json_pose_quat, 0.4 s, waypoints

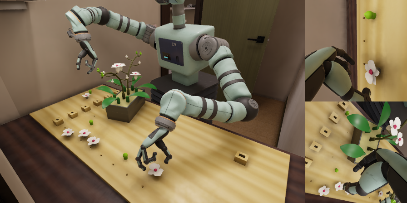R 576 -47 246, 62 19 -76, -78 19 -59, 17, tips 13 19 105, 12 61 105, 6 36 62. L 552 417 57, 16 52 -84, -95 30 0, 39, tips 13 -4 96, 13 -74 97, 5 -36 62. Base. Camera 759 692 474, -52 -70 -49, -80 61 -3
{"right": {"position": [0.576, -0.047, 0.246], "rotation": [0.315, -0.620, 0.705, -0.142], "gripper": 0.017, "thumb": [0.013, 0.019, 0.105], "index": [0.012, 0.061, 0.105], "middle": [0.006, 0.036, 0.062]}, "left": {"position": [0.552, 0.417, 0.057], "rotation": [0.228, -0.565, 0.774, 0.169], "gripper": 0.039, "thumb": [0.013, -0.004, 0.096], "index": [0.013, -0.074, 0.097], "middle": [0.005, -0.036, 0.062]}, "base": [0.000, 0.000, 0.000]}

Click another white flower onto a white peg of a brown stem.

{"right": {"position": [0.575, -0.047, 0.246], "gripper": 0.018, "thumb": [0.013, 0.018, 0.105]}, "left": {"position": [0.552, 0.417, 0.028], "rotation": [0.229, -0.572, 0.770, 0.167], "thumb": [0.013, -0.003, 0.097]}}
